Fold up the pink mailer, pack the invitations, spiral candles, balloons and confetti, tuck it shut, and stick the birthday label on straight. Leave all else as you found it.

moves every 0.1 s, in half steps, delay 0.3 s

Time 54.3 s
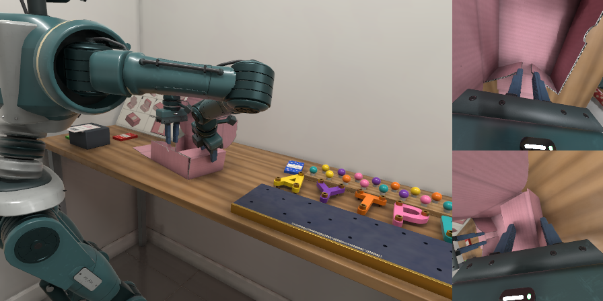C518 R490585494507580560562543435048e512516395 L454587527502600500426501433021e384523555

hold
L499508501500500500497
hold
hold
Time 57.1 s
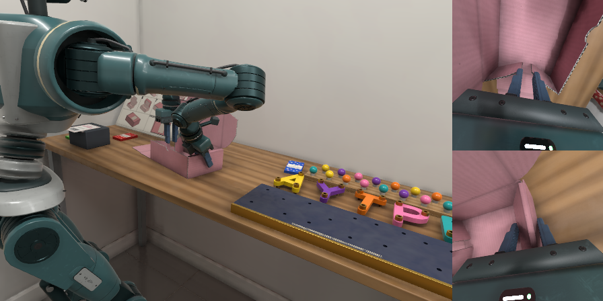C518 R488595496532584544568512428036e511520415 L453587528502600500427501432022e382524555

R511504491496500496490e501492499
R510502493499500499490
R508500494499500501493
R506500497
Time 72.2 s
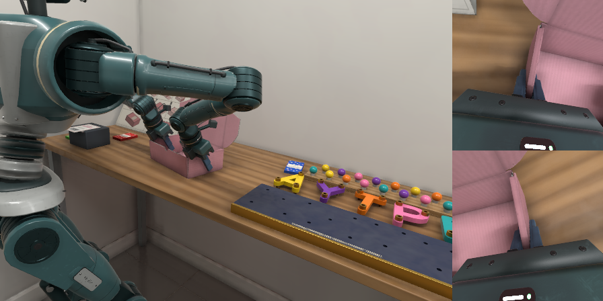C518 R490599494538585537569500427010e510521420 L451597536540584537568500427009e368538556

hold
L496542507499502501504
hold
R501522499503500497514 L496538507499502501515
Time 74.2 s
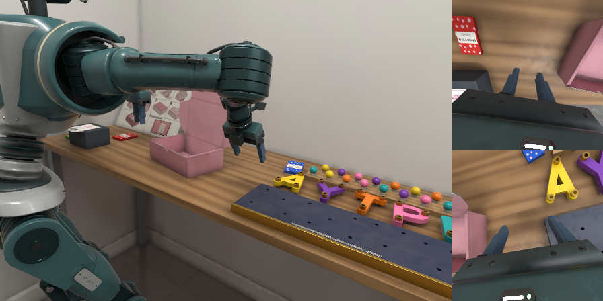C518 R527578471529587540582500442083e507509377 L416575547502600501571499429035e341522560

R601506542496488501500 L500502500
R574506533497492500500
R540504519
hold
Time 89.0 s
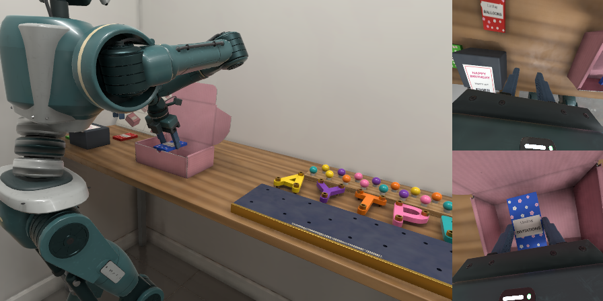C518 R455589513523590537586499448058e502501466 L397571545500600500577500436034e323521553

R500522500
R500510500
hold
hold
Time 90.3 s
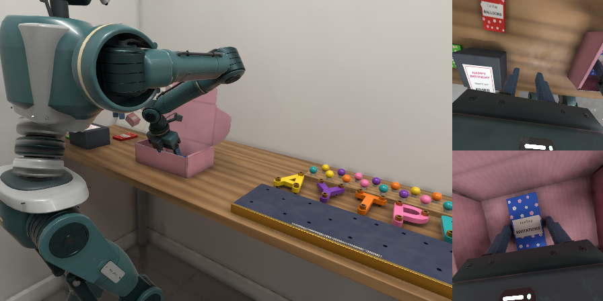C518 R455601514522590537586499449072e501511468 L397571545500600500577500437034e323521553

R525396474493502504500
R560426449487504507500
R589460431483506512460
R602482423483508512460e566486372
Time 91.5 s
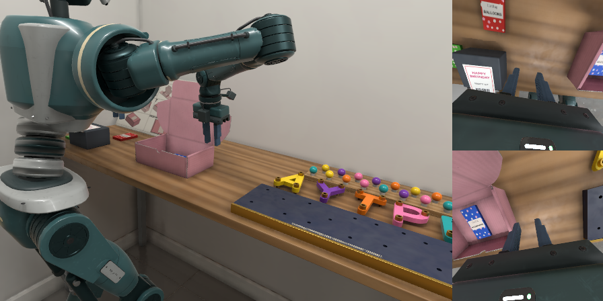C518 R496573482508599513581501441030e523494414 L397571545500600500577500437034e323521553

R619488440489504506500
R621488441
R608490449
R584492459
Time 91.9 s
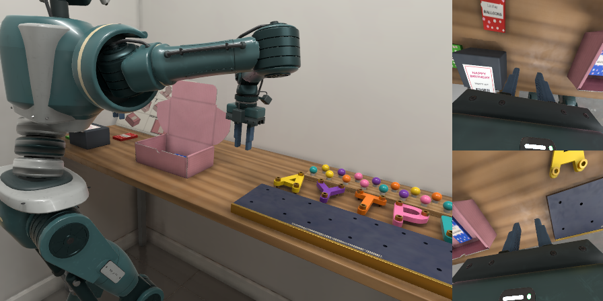C518 R520570469500600502578501437030e522500395 L397571545500600500577500437034e323521553

R553496474
R524498490
R507500498
hold
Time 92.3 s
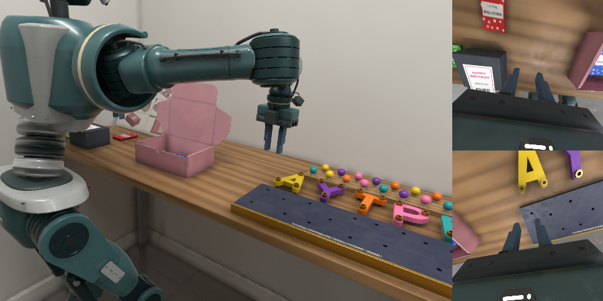C518 R539568459500600501578501437030e520504387 L397571545500600500577500437034e323521553

hold
B500499500
B499498500
B499496501
B499493503
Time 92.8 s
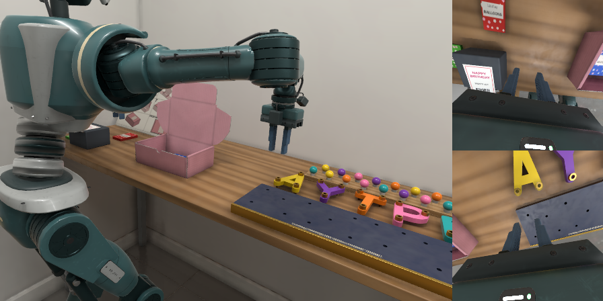C518 R541568458501600500578500437030e520504386 L397571545500600500577500437034e323521553

B499490504
B498488505
B498486506
B498484507
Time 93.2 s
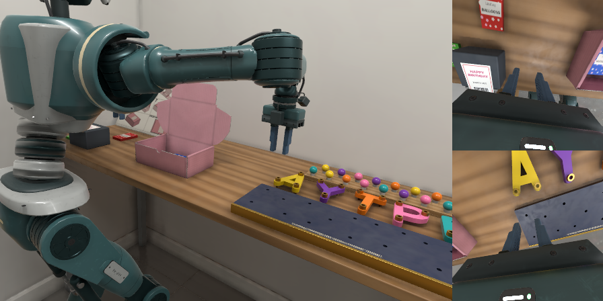C518 R542568458501600500578500437030e522504386 L398571544500600500578500437034e323521551

B498482507
B497480508
B497478509
B496476510
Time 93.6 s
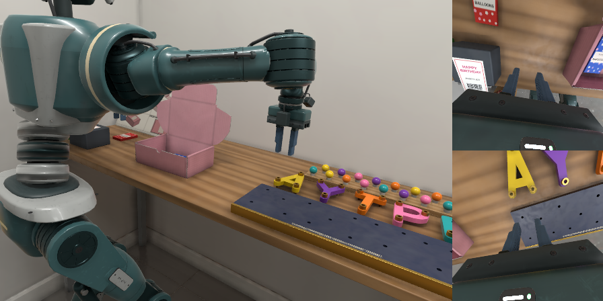C518 R546568456501600500579500439030e526504384 L401571539500600500579500438034e326521546

B496474511
B496472512
B496470512
B496468513
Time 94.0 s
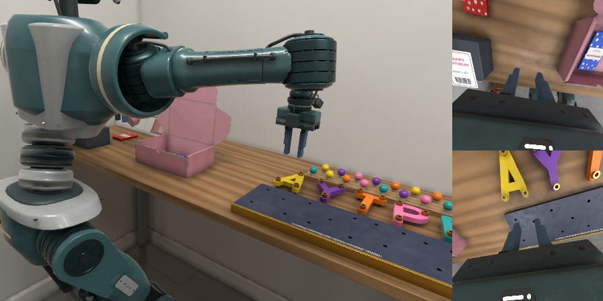C518 R552568453501600500581500441030e534504380 L404571532500600500580500440034e329521537

B496467514
B495466514
B495465514
B495463515
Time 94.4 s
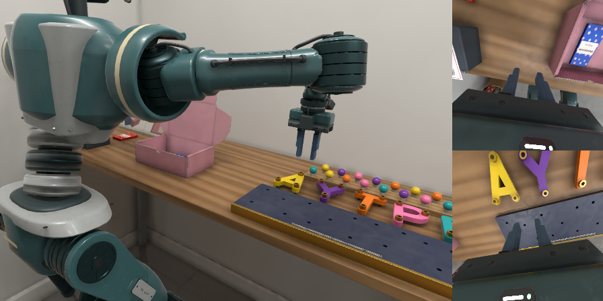C518 R561568449501600500583500444030e545504376 L410571523500600500583500444034e334521525

B495462516
B495461516
B495460516
B495459517
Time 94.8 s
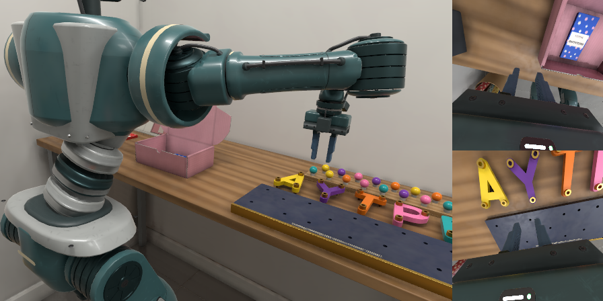C518 R571568445501600500585500448030e558504372 L417571512500600500585500447034e341521512

B494459517
B494459517
B494459517
B495458517
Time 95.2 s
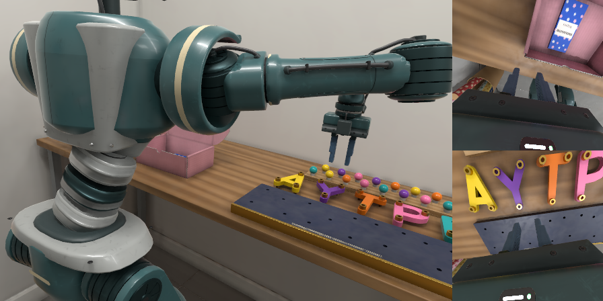C518 R582568441501600500588500452030e572504367 L425571501500600500587500451034e349521497

B495458517
B495458517
B494459517
B494459517
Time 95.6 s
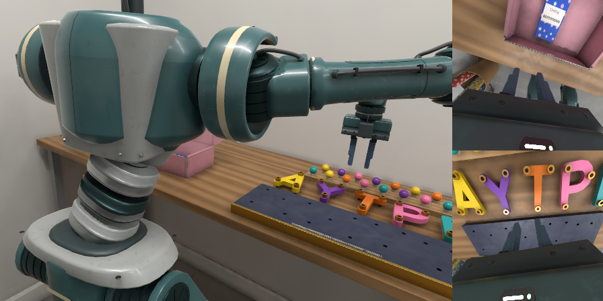C518 R594568438501600501590500456030e588504363 L434571489500600500590500456034e358521482

B495460517
B495460517
B495461516
B495462515
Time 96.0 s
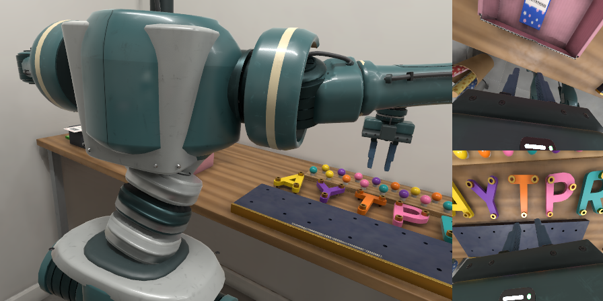C518 R606568435501600501592500461030e604504360 L443571478500600500592500460034e368521467

B495463515
B495464515
B495465515
B495466514
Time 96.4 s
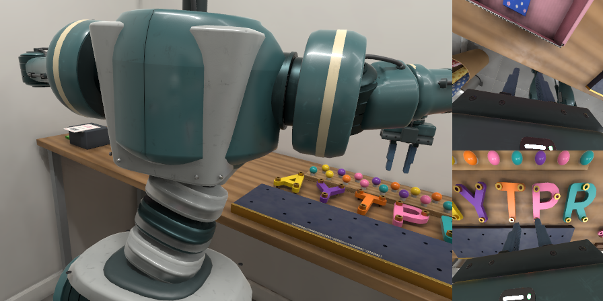C518 R617568433501600501594500465030e619504358 L453571469500600500594500465034e379521454

B496468513
B496470512
B496472512
B496473511
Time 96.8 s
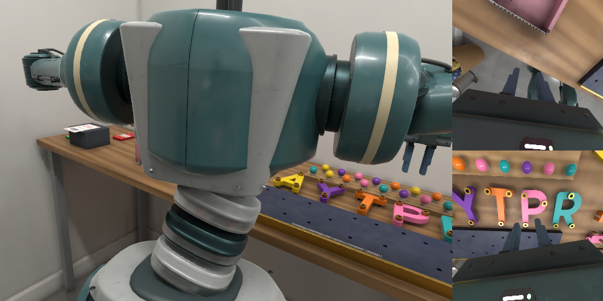C518 R627568432501600501595500469030e632504357 L462571460500600500595500469034e388521442

B497475510
B497477509
B497479509
B497481508
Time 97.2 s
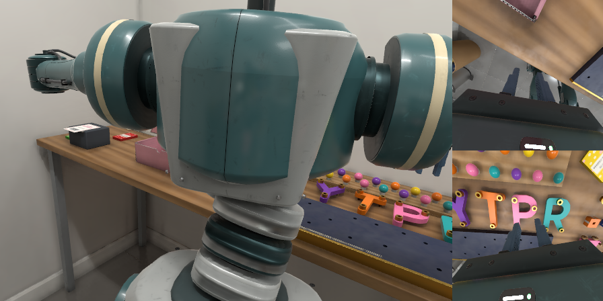C518 R635568431501600501596500473030e643504356 L469571454500600500596500472034e397521433

B498484507
B498486506
B498488505
B498490504
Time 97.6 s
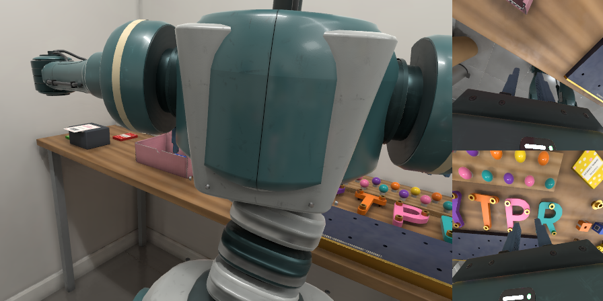C518 R642568430500600501597500475030e652504356 L475571449500600500597500474034e403521426

B499492503
B500495502
B500497501
hold
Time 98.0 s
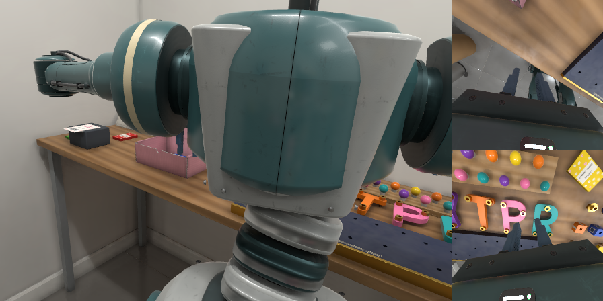C518 R645568430500600501597500476030e656504356 L478571447500600500597500476034e407521422

hold
hold
hold
R525506502500488500540
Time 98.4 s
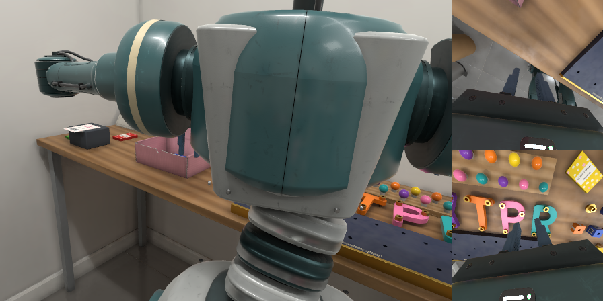C518 R646568430500600501597500477030e658504356 L479571447500600500597500476034e408521421

R557514505500474500540
R585522507499462501540
R599526510499454501540
R606528511499448499533
R608528510499448499500
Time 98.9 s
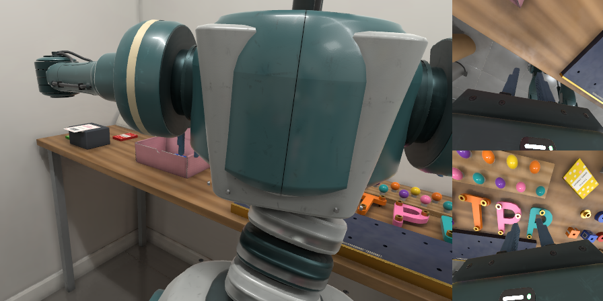C518 R651569431500600501599500485039e658505356 L478571447500600500597500476034e408521421

R608526510499448499500e492502543
R605526512500450500500
R588520510501462499500
R564516506501478499500
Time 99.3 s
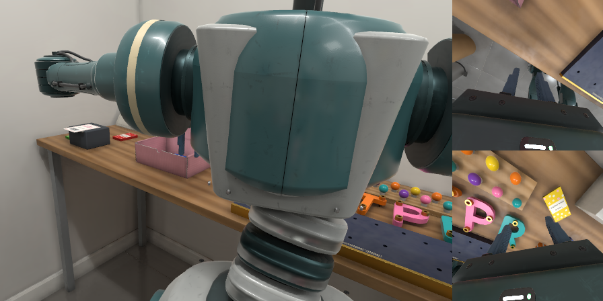C518 R673575433500600500598501521075e658507361 L479571447500600500597500476034e408521421

R533508504501490499500
hold
R501500501
hold
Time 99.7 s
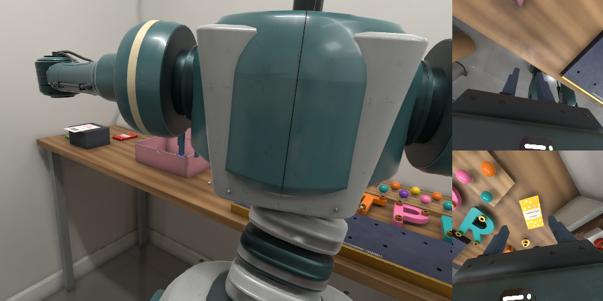C518 R691579435499600500589501546081e655509371 L479571447500600500597500476034e408521421

R501504501499500499495
R499530507
R496560513
R495586511
